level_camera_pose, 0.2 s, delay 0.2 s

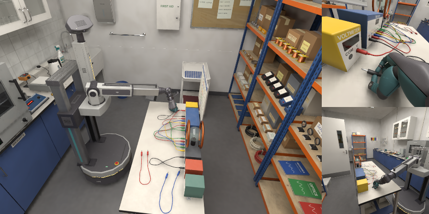R 175 1158 1508, 48 88 -2, -11 4 -99, 0, tips 19 36 103, 19 59 102, 7 33 78, -8 29 70, -17 30 61. Base. Camera 1152, 0 59 81, 100 -1 0
R544789627548588498489504401000t500500500i500500500m500500500r500500500l500500500 B500500500

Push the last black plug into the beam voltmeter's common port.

R544790627548588498489504401000t499511495i501491497m500499495r500500495l501500497
